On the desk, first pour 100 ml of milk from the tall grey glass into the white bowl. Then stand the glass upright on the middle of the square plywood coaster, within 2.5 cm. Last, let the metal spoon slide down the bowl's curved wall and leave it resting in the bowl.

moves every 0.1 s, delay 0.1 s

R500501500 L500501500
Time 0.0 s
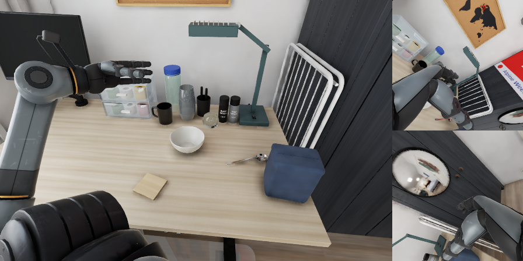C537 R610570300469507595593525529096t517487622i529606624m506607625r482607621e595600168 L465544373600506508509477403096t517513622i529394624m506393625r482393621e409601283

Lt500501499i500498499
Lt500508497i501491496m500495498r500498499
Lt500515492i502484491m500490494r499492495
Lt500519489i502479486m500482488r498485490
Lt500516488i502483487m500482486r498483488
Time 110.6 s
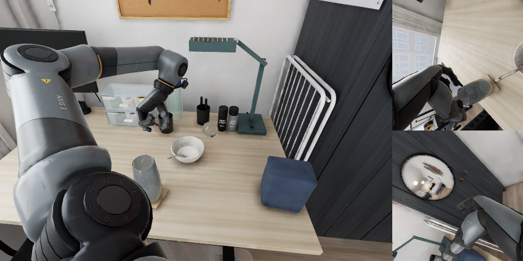C538 R606569300468507594592525530096t517487622i529606624m506607625r482607621e592599168 L460595376514580441595472485021t517479608i526428609m506456575r487460567e426533331

hold
hold
hold
hold
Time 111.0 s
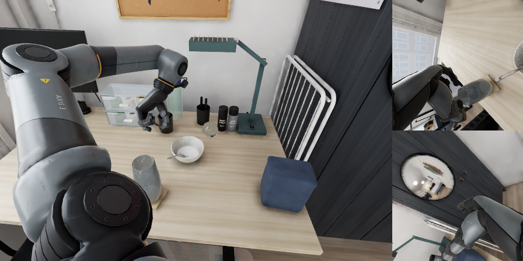C538 R606569300468507594592525529096t517487622i529606624m506607625r482607621e592599168 L460595375514580441595473485021t517479608i526428609m506456575r487460567e426532330

hold
hold
hold
hold
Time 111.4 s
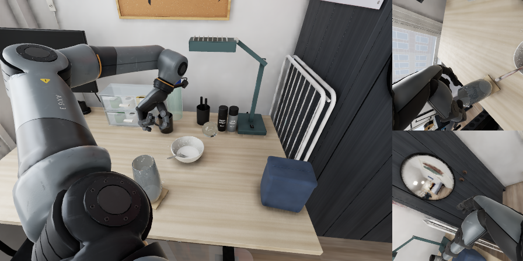C538 R606569300468507594592525529096t517487622i529606624m506607625r482607621e592599168 L460595375514580441595473485021t517479608i526428609m506456575r487460567e426532330

hold
hold
hold
hold
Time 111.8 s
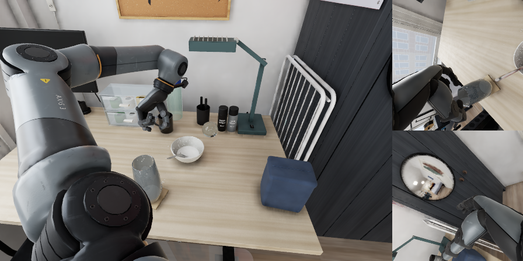C538 R606569300468507594592525529096t517487622i529606624m506607625r482607621e592599168 L460595375514580441595473485021t517479608i526428609m506456575r487460567e426532330

hold
hold
hold
hold
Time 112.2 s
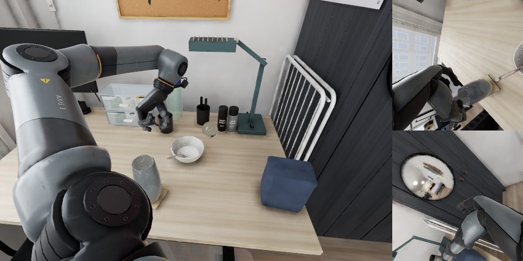C538 R606569300468507594592525529096t517487622i529606624m506607625r482607621e592599168 L460595375514580441595473485021t517479608i526428609m506456575r487460567e426532330

hold
hold
hold
hold
